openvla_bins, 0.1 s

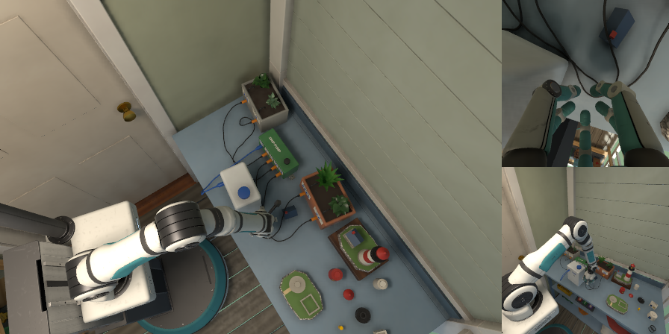R 43 229 1372, 4 16 99, -8 98 -16, 35, tips 0 -26 146, 24 -8 147, 15 21 147, -15 21 147, -25 -8 147. Base. Camera 1474, -4 -32 -95

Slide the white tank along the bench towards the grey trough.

128 132 141 127 123 128 56 128 128 128 128 128 128 128 128 128 128 128 128 128 128 128 128 128 128
